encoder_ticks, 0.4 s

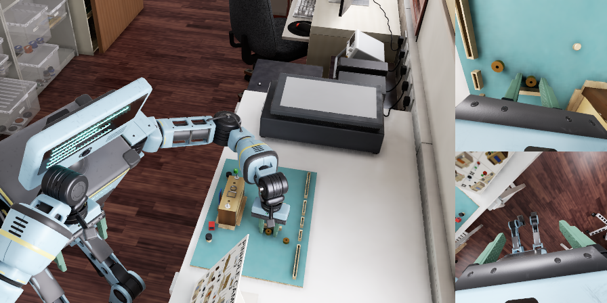R joints 140 31 -59 119 -55 115 -80, 340 -133 333, 0 0 -100, 0 -100 0, 110. L joints 97 65 -66 98 -101 91 139, 513 417 23, 0 0 -100, -94 -33 0, 36. Torso joints 301. Base. Camera 1047 -508 1257, -46 61 -65, 79 62 1
3643,2405,1382,3405,1420,3361,1137,110,3152,2792,1298,3158,901,3084,3632,36,301,0,0,2048

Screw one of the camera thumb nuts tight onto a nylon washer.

3643,2405,1382,3404,1420,3361,1137,110,3152,2792,1298,3158,901,3084,3632,1,301,0,0,2048
